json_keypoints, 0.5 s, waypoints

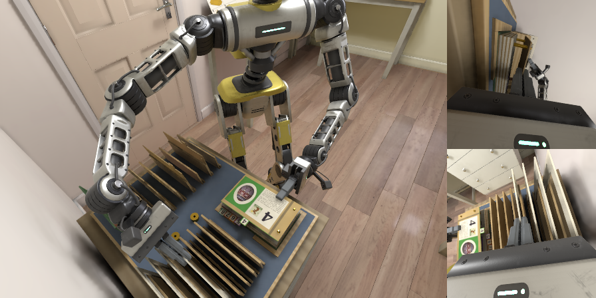R 592 -408 128, 50 51 -71, 53 -82 -21, 2. L 484 -121 61, 54 -84 0, 0 0 100, 1. Base. Camera 804 -340 642, -69 14 -71, 28 96 -7
{"right": {"points": [531.9, -469.0, 212.3, 585.7, -399.2, 130.1, 597.5, -417.4, 125.4]}, "left": {"points": [418.5, -20.7, 60.4, 483.8, -121.4, 71.5, 483.8, -121.4, 50.1]}, "base": [0.0, 0.0, 0.000]}

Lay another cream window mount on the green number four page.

{"right": {"points": [529.4, -466.5, 232.8, 585.9, -399.8, 150.1, 596.7, -416.2, 146.6]}, "left": {"points": [419.6, -20.1, 59.9, 484.4, -121.7, 71.7, 483.8, -120.8, 40.4]}}
